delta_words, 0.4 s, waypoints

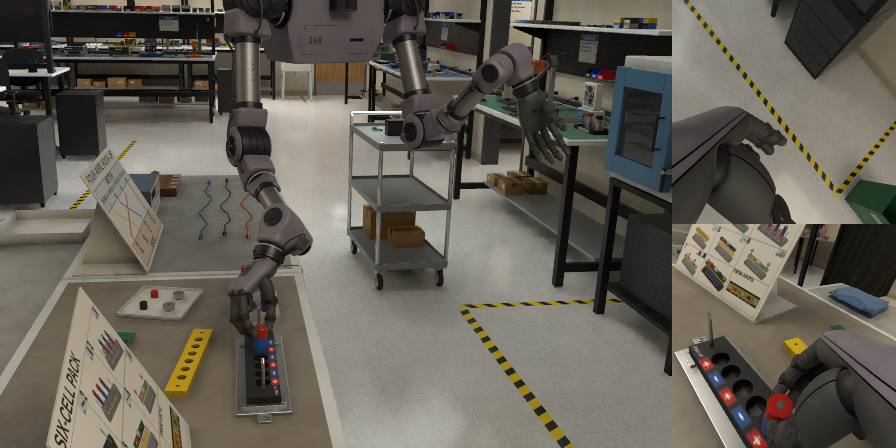R -137 600 1284, 22 92 -32, -79 -2 -61, 20, tips 15 29 124, 22 64 125, 5 63 125, -12 43 56, -28 40 51. L 535 283 1665, 39 58 -71, -28 -66 -70, 96, tips 15 12 123, 26 -105 124, 5 -106 125, -16 -106 122, -40 -102 103. Base. Camera 672, 1 29 96, 100 -2 0

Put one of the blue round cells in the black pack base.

R up 1 close 1t500499500i500501500m500501500r500500500l500499501 L away 1 tipaway 0t500500500 B500500500
